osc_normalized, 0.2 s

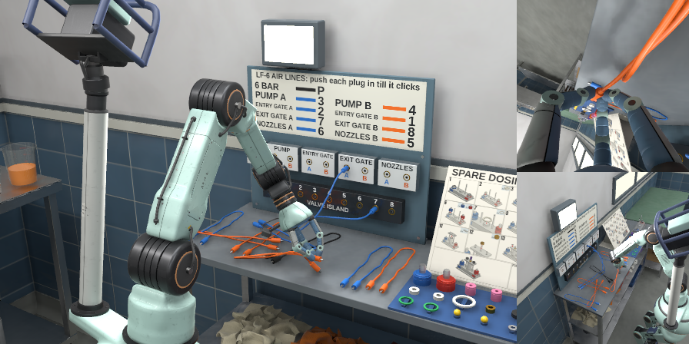R 431 -33 928, 8 -58 -81, 99 15 0, 4, tips 0 -20 144, 5 2 147, -4 1 147. Base. Camera -728 -995 1677, 67 67 -32, 70 -71 -3

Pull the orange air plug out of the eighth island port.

[0.007, -0.095, -0.218, 0.000, 0.000, 0.000, 0.30, 0.000, 0.000, 0.000, 0.000, 0.000, 0.000, 0.000, 0.000, 0.000, 0.000, 0.000, 0.000]
